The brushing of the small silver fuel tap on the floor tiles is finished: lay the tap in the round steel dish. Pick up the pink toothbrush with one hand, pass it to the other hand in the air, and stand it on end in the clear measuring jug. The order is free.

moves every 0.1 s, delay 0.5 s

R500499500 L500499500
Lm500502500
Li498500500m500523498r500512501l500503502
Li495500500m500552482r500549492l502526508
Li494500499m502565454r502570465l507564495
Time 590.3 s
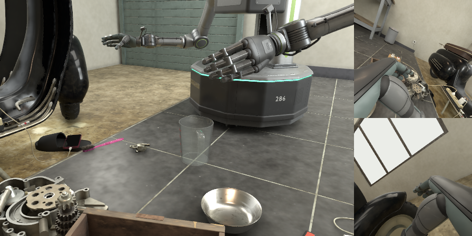C520 R397535684429526435430469564114t518487647i525624648m505625649r485625645l467623622e535529722 L523525440412541523528508595114t518513647i525376648m505376649r485375645l467377622e655474454

Li495500499m503548449r503561437l509573462
Lm502521462r503529444l506548445
Lr501506468l502515456
Lm500502492l500500482
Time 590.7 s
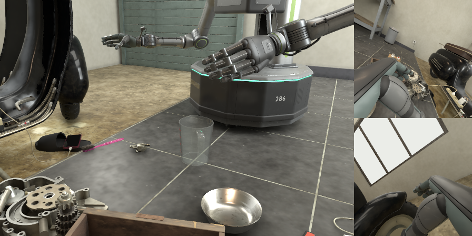C520 R397535684429526435430469564114t518487647i525624648m505625649r485625645l467623622e535529722 L523525440412541523528508596113t518513647i524376648m505389648r485382645l467379623e655474454

Lm500500495l500498494
Lr500500499l500499496
R501496501e500497500 L501496500e500497500
R501490501e500490500 L501489500l501500498e500491500
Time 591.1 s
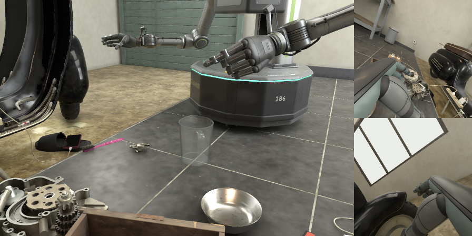C520 R397535684429527435430469564114t518487647i525624648m505625649r485625645l467623622e535529722 L523525440412541523528508596083t518513647i518376647m507448595r488452584l475456584e655474454

R501481500e500481500 L501480501e500481500
R500472500e499475501 L500472501e499472498
R500467500e499472502 L500467500e498465496
R500467500e499471502 L500467500e498465496
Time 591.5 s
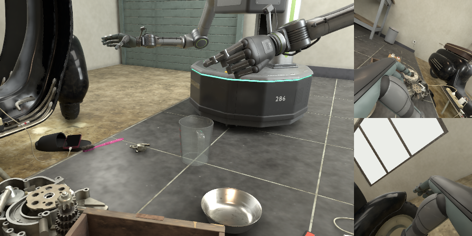C520 R397535684429527435430469564114t518487647i525624648m505625649r485625645l467623622e535529722 L523525440412541523529508596083t518513647i518376647m507448589r488452579l474454572e655474454

R500470500e500472501 L501470500e499470499
R500472500e500473500 L501472500e500473500
R500472500e500473500 L501472500e500474501
R500472500e500473500 L500471500e500473500
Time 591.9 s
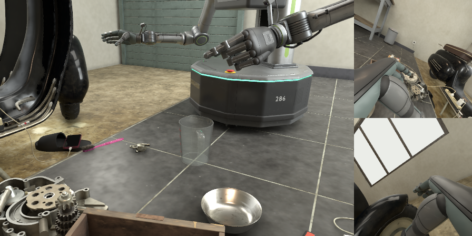C520 R397528684429526435430469564114t518487647i525624648m505625649r485625645l467623622e535524723 L523518441412541523529508595083t518513647i518376647m507448589r488452579l475454571e655468454

R501474500e500474498 L500474500e501478503
R501481500e501478497 L500481501e502487506
hold
hold
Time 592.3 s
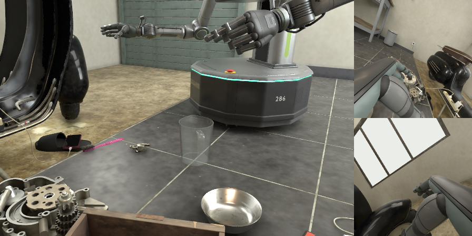C520 R397518684429527435430469564114t518487647i525624648m505625649r485625645l467623622e535515723 L523508440412541523528508596083t518513647i518376647m507448589r488452579l475454571e654457453

hold
hold
hold
hold
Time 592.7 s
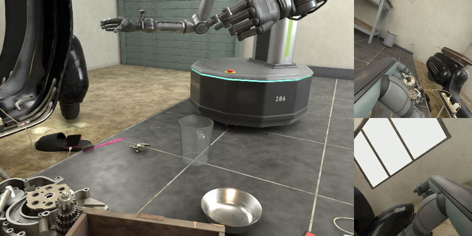C520 R397511684429527435430469564114t518487647i525624648m505625649r485625645l467623622e535506723 L523501440412541523529508595083t518513647i518376647m507448589r488452579l475454571e655450454

hold
hold
hold
hold
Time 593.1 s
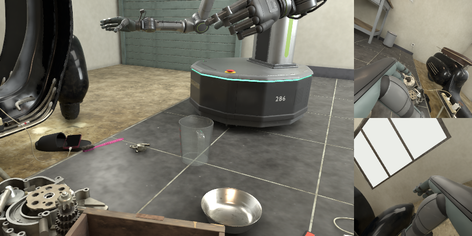C520 R397510684429527435430469564114t518487647i525624648m505625649r485625645l467623622e535505722 L523500441412541523528508596083t518513647i518376647m507448589r488452579l475454571e655450454

hold
hold
hold
hold
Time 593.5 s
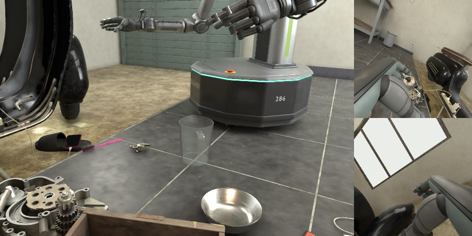C520 R397510684429527435430469564114t518487647i525624648m505625649r485625645l467623622e535505722 L523500441412541523528508596083t518513647i518376647m507448589r488452579l475454571e655449454

hold
hold
hold
hold
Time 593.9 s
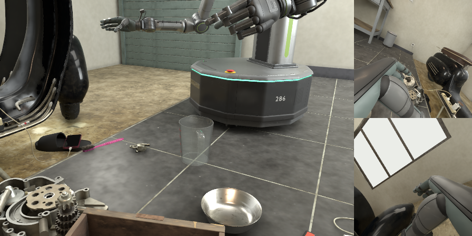C520 R397510684429527435430469564114t518487647i525624648m505625649r485625645l467623622e535505722 L523500441412541523528508595083t518513647i518376647m507448589r488452579l475454571e655449454

hold
hold
hold
hold
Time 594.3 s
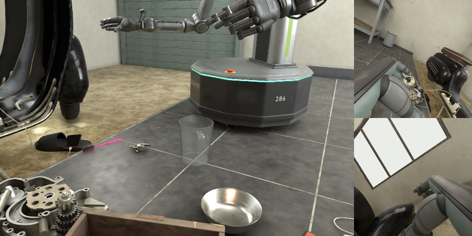C520 R397510684429527435430469564114t518487647i525624648m505625649r485625645l467623622e535505722 L523500441412541523528508596083t518513647i518376647m507448589r488452579l475454571e655449454

hold
hold
hold
hold
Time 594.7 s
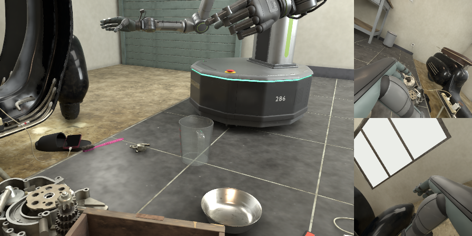C520 R397510684429527435430469564114t518487647i525624648m505625649r485625645l467623622e535505722 L523500441412541523528508596083t518513647i518376647m507448589r488452579l475454571e655449454

hold
hold
hold
hold
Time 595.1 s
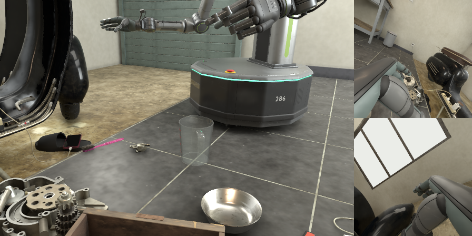C520 R397510684429527435430469564114t518487647i525624648m505625649r485625645l467623622e535505722 L523500441412541523528508595083t518513647i518376647m507448589r488452579l475454571e655449454

hold
hold
hold
hold
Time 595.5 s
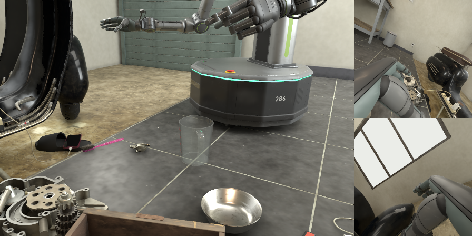C520 R397510684429527435430469564114t518487647i525624648m505625649r485625645l467623622e535505722 L523500441412541523529508595083t518513647i518376647m507448589r488452579l475454571e655449454

hold
hold
hold
hold
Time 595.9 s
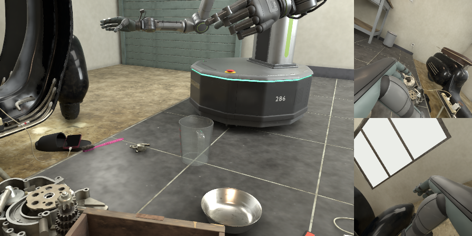C520 R397510684429527435430469564114t518487647i525624648m505625649r485625645l467623622e535505722 L523500441412541523529508595083t518513647i518376647m507448589r488452579l475454571e655449454

hold
hold
hold
hold
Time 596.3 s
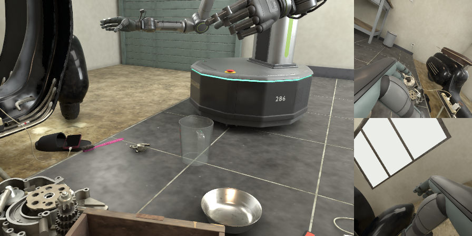C520 R397510684429527435430469564114t518487647i525624648m505625649r485625645l467623622e535505722 L523500441412541523528508596083t518513647i518376647m507448589r488452579l475454571e655449454

hold
hold
hold
hold
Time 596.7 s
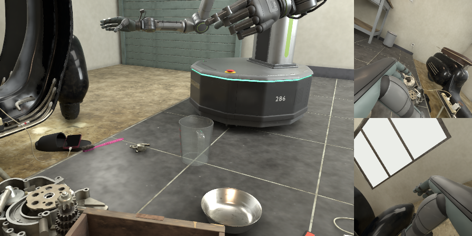C520 R397510684429527435430469564114t518487647i525624648m505625649r485625645l467623622e535505722 L523500441412541523529508595083t518513647i518376647m507448589r488452579l475454571e655449454

hold
hold
hold
hold
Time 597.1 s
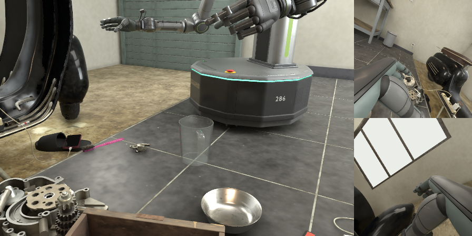C520 R397510684429527435430469564114t518487647i525624648m505625649r485625645l467623622e535505722 L523500441412541523528508595083t518513647i518376647m507448589r488452579l475454571e655449454

hold
hold
hold
hold
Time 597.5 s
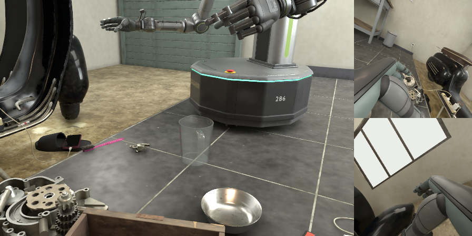C520 R397510684429527435430469564114t518487647i525624648m505625649r485625645l467623622e535505722 L523500441412541523528508595083t518513647i518376647m507448589r488452579l475454571e655449454

hold
hold
hold
hold
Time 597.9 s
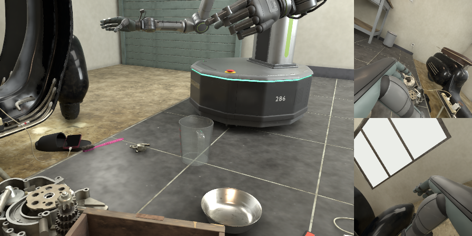C520 R397510684429527435430469564114t518487647i525624648m505625649r485625645l467623622e535505722 L523500441412541523528508595083t518513647i518376647m507448589r488452579l475454571e655449454

hold
hold
hold
hold
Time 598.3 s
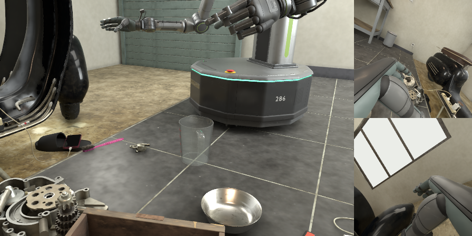C520 R397510684429527435430469564114t518487647i525624648m505625649r485625645l467623622e535505722 L523500441412541523528508595083t518513647i518376647m507448589r488452579l475454571e655449454

hold
hold
hold
hold
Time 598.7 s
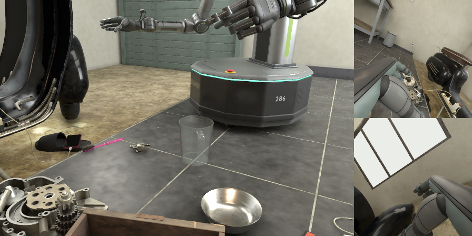C520 R397510684429527435430469564114t518487647i525624648m505625649r485625645l467623622e535505722 L523500441412541523528508595083t518513647i518376647m507448589r488452579l475454571e655449454

hold
hold
hold
hold
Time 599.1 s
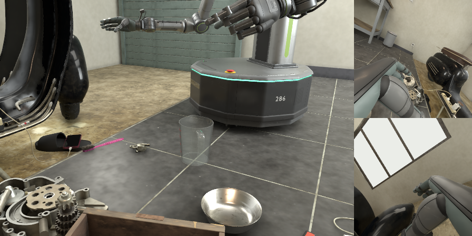C520 R397510684429527435430469564114t518487647i525624648m505625649r485625645l467623622e535505722 L523500441412541523528508596083t518513647i518376647m507448589r488452579l475454571e655449454

hold
hold
hold
hold
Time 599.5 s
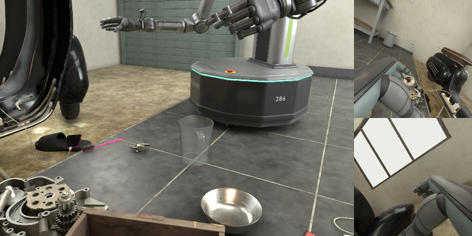C520 R397510684429527435430469564114t518487647i525624648m505625649r485625645l467623622e535505722 L523500441412541523528508595083t518513647i518376647m507448589r488452579l475454571e655449454

hold
hold
hold
hold
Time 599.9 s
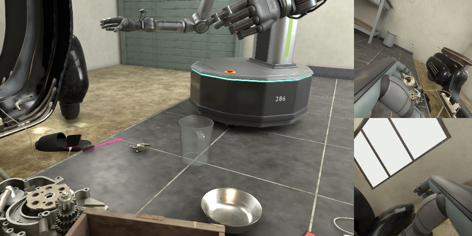C520 R397510684429527435430469564114t518487647i525624648m505625649r485625645l467623622e535505722 L523500441412541523528508595083t518513647i518376647m507448589r488452579l475454571e655449454

hold
hold
L497507504500499500500t500498501i500509502
L492517508499497499500t500494501i500512502
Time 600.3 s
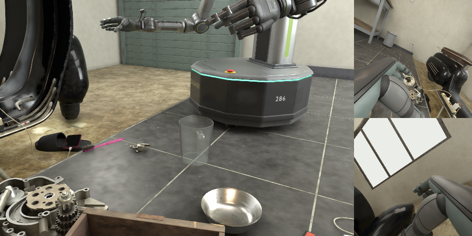C520 R397510684429527435430469564114t518487647i525624648m505625649r485625645l467623622e535505722 L523500441412541523528508595083t518513647i518376647m507448589r488452579l475454571e655449454

L486528514499495499500t500491501i500514501
L481535519499495498500t500489501i500512500
L477541523499494497500t500491500i500511500
L474543525499494496500i500505500
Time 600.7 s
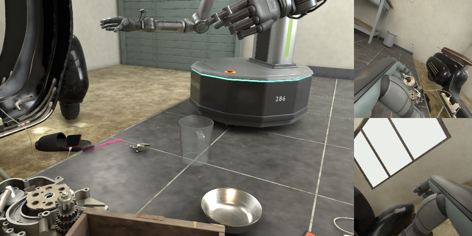C520 R397510684429527435430469564114t518487647i525624648m505625649r485625645l467623622e535505722 L523500441412541523528508595083t518513647i518376647m507448589r488452579l475454571e655449454

L471546527499493495500t500497498i500504500
L468547528500493494500t500495500
L466547530500493494500t500494500
L465547531501494494500t500494500
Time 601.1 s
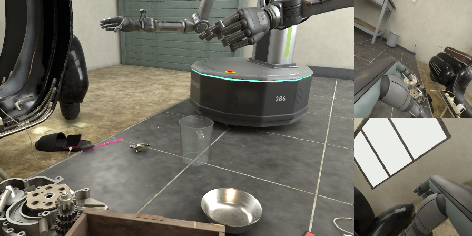C520 R397510684429527435430469564114t518487647i525624648m505625649r485625645l467623622e535505722 L518510445411543518523509597063t518502650i518393649m507448589r488452579l475454571e654468464

L464546531501494493500t500495500
L464545531502494493500t500498500i500503500m500500499
L463545531502494493500t500498500i500499500
L463545532502494493500i500499500
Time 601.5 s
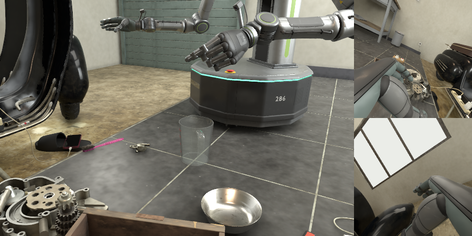C520 R397510684429527435430469564114t518487647i525624648m505625649r485625645l467623622e535505722 L508525453412547510516509598055t518496648i518399649m507448589r488452579l475454571e645496485

L464545532502494492500i500499500
L464545532503493492500
L466546532503493491500m500500501
L467547532503493491500
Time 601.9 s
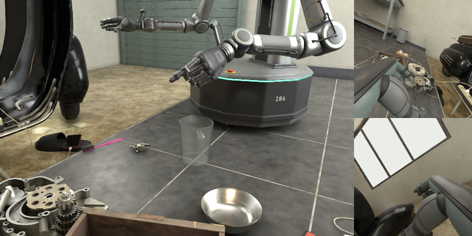C520 R397510684429527435430469564114t518487647i525624648m505625649r485625645l467623622e535505722 L496541463415553504509507599049t518491648i518400649m507448588r488452579l475454571e629514507

L469548532503494490500
L471550531503494489500
L476552530502493489500
L483554529502493488500
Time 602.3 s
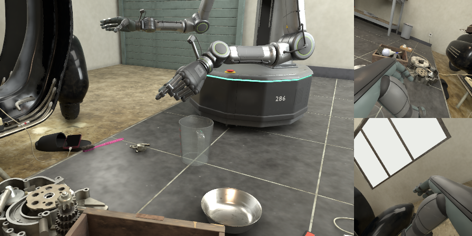C520 R397510684429527435430469564114t518487647i525624648m505625649r485625645l467623622e535505722 L485557473420560499502504600049t518490648i518399649m507448588r488452579l475454571e611523524

L492553525502493488500
L501549520502494488500
L507542515501495490500
L509533510501496492500
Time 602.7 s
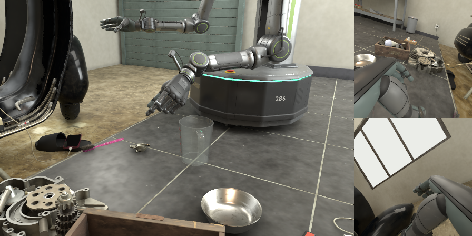C520 R397510684429527435430469564114t518487647i525624648m505625649r485625645l467623622e535505722 L474573483427569496495501600049t518490648i518399649m507448589r488452579l475454571e595525536

L507522507
hold
L502504501
hold
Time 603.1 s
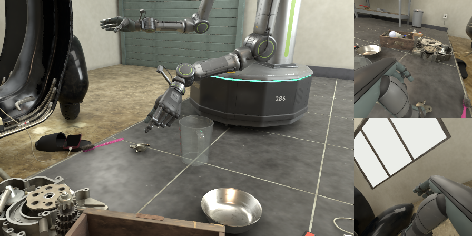C520 R397510684429527435430469564114t518487647i525624648m505625649r485625645l467623622e535505723 L472591490438578492487500599049t518490648i518399649m507448589r488452579l475454571e582525541

hold
L492506499t500499500i500501500
L484513498t500495500i500505500
L477523497500500499500
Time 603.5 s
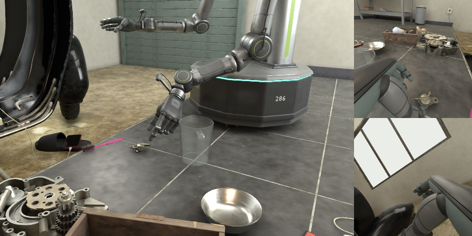C520 R397510684429526435430469564114t518487647i525624648m505625649r485625645l467623622e535505723 L475599493442581491485500599049t518490648i518399649m507448589r488452579l475454571e579524542

L476530497t500495500i500505500
L481531498t500495500i500505500
L489527498i500505500
L495517499t500496500i500505500
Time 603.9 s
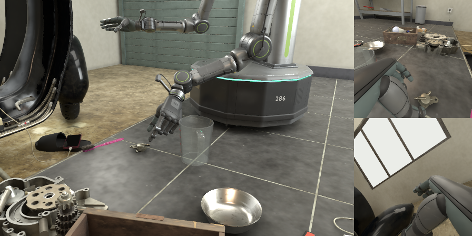C520 R397510684429526435430469564114t518487647i525624648m505625649r485625645l467623622e535505723 L474600493442581491485500599048t518490648i518400649m507448589r488452579l475454571e578524542

Lt500496500i500505500
L499502500501500500500t500496500i500505500
Lt500496500i500505500
L500500500t500496500i500504500
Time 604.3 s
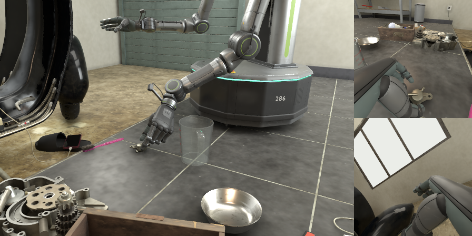C520 R397511684429527435430469564114t518487647i525624648m505625649r485625645l467623622e535505723 L466610492443581491485501599039t518483648i518406649m507448589r488452579l475454571e565522537

Lt500496500i500504500
Lt500496500i499504500
Lt500496500i499504500
Lt500496500i500505500
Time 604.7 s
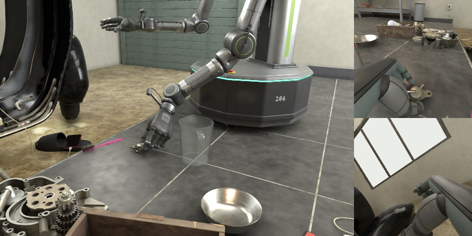C520 R397510684429526435430469564114t518487647i525624648m505625649r485625645l467623622e535505723 L466613491443581491485500599031t518479648i518412649m507448589r488452579l475454571e560521535

Lt500495500i500505500
Lt500499500i500501500
Lt500494499i500506499m500500498r500500499l500500499
Lt501488498i502512497m500500496r500500496l500500497
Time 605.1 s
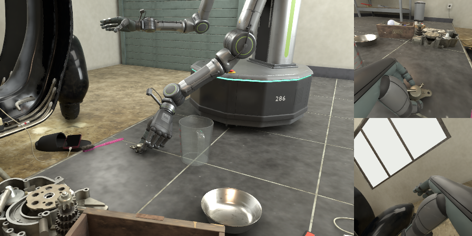C520 R397510684429526435430469564114t518487647i525624648m505625649r485625645l467623622e535505723 L466613491443582491485500599025t518475648i518416649m507448589r488452579l475454571e560521534

Lt501485497i502515496l501500497
Lm500500496r500500496l501499497
Lt501484496i501515496m500500496r500500497l501499497
Lm500500496r500500497l501499497
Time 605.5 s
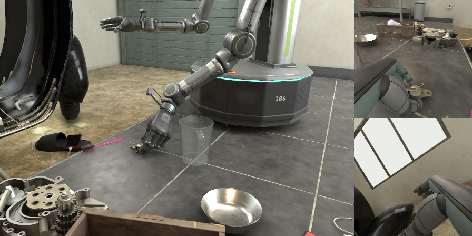C520 R397510684429526435430469564114t518487647i525624648m505625649r485625645l467623622e535505723 L466613491443582491485500599023t518473648i518418650m507448589r488452579l475454571e560521534

Lm500500496r500499497l500499497
Lm500500496r500499497l500499497
L500497500
L500488498m500500497r500499497l500499497
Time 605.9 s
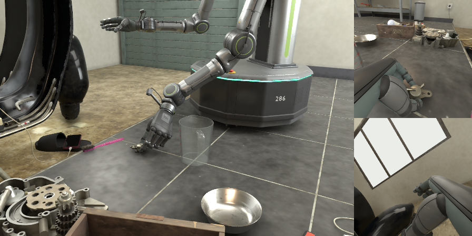C520 R397510684429526435430469564114t518487647i525624648m505625649r485625645l467623622e535505723 L466613491443582491485500599020t518472648i519420649m507448584r488452574l475453567e560521534

L499477494499499501500t502485497m500499497r500499497
L498467484498498502500
L496461474497498503500m500499498r499499498l500499499
L496459461496497504500
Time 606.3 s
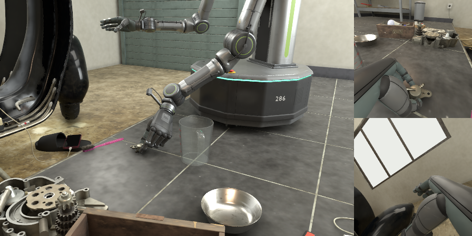C520 R397510684429526435430469564114t518487647i525624648m505625649r485625645l467623622e535505723 L466613491443582491485500599020t518471648i518420649m507448579r488451571l475452564e560521534

L497459453496497504500
L501461447495496505500
L506465445495496504500
L513469443495495504500
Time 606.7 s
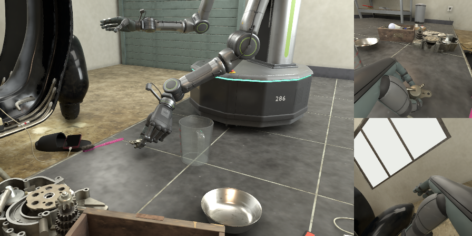C520 R397510684429526435430469564114t518487647i525624648m505625649r485625645l467623622e535505723 L465606489442581489483501599020t518471648i518420649m507447575r488451568l474451561e564522535

L520474442496495503500
L528480443496495502500
L534485445496495501500
L540490447497495500500
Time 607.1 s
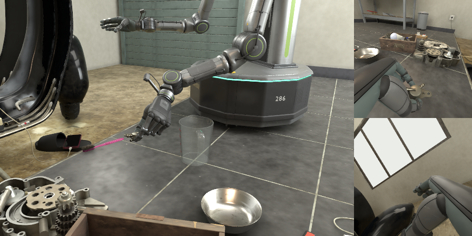C520 R397510684429526435430469564114t518487647i525624648m505625649r485625645l467623622e535505723 L464593473439578483480505598020t518471648i517420649m507447575r488450567l474450561e568523529

L543495449498495499500
L545498451499496497500
L547501452499496495500
L548502453499496494500
